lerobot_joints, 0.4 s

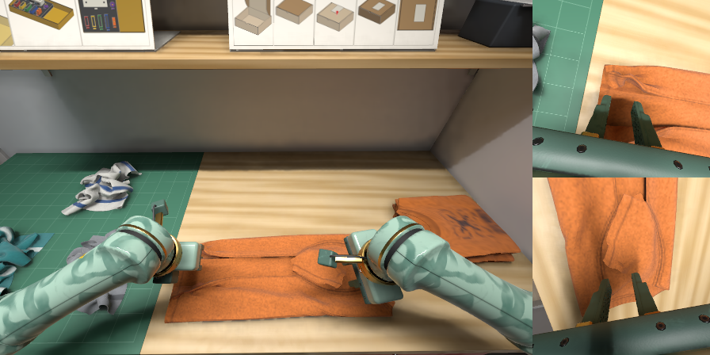R joints 39 41 -49 138 88 -137 18, 385 -179 849, 30 1 -95, 94 17 30, 30. L joints 38 40 -49 134 75 -128 108, 416 177 838, 39 -1 -92, -1 -100 0, 30. Torso joints 276. Base. Head 0 43. Camera 175 0 1316, 73 0 -68, 0 -100 0
{"right_j1.pos": 38.6, "right_j2.pos": 41.4, "right_j3.pos": -49.1, "right_j4.pos": 138.3, "right_j5.pos": 88.4, "right_j6.pos": -136.6, "right_j7.pos": 18.1, "right_grip.pos": 28, "left_j1.pos": 37.6, "left_j2.pos": 40.2, "left_j3.pos": -49.5, "left_j4.pos": 134.2, "left_j5.pos": 75.3, "left_j6.pos": -128.1, "left_j7.pos": 108.0, "left_grip.pos": 28, "t1.pos": 276.0, "forward.pos": 0.0, "left.pos": 0.0, "turn_left.pos": 0.0, "pan.pos": 0.1, "tilt.pos": 43.0}

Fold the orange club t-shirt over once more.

{"right_j1.pos": 43.6, "right_j2.pos": 44.1, "right_j3.pos": -47.8, "right_j4.pos": 133.3, "right_j5.pos": 101.0, "right_j6.pos": -136.8, "right_j7.pos": 11.9, "right_grip.pos": 28, "left_j1.pos": 43.2, "left_j2.pos": 38.9, "left_j3.pos": -51.0, "left_j4.pos": 130.9, "left_j5.pos": 90.5, "left_j6.pos": -134.9, "left_j7.pos": 115.2, "left_grip.pos": 28, "t1.pos": 276.0, "forward.pos": 0.0, "left.pos": 0.1, "turn_left.pos": 0.0, "pan.pos": 0.1, "tilt.pos": 43.0}
